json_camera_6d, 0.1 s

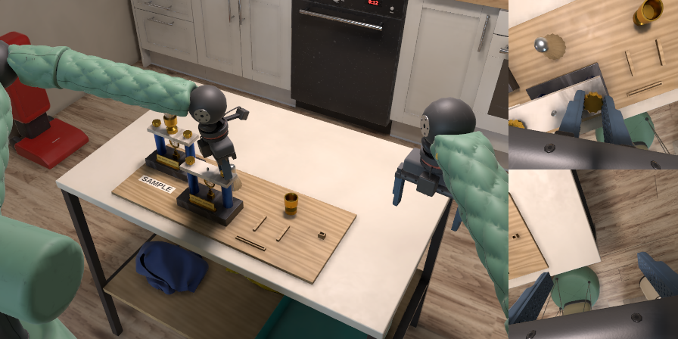R 336 81 1037, 3 77 64, 80 36 -48, 110. L -73 4 1333, 16 72 68, 42 57 -70, 23. Camera 1013, -3 -77 -64
{"right": {"position": [0.336, 0.081, 1.037], "rotation": [0.599, -0.528, 0.602, 0.800, 0.365, -0.477], "gripper": 0.110}, "left": {"position": [-0.073, 0.004, 1.333], "rotation": [0.895, -0.393, 0.210, 0.418, 0.575, -0.704], "gripper": 0.023}}

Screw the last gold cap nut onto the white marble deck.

{"right": {"position": [0.336, 0.081, 1.037], "rotation": [0.599, -0.528, 0.601, 0.800, 0.364, -0.478], "gripper": 0.110}, "left": {"position": [-0.073, 0.004, 1.334], "rotation": [0.895, -0.393, 0.211, 0.418, 0.575, -0.703], "gripper": 0.001}}
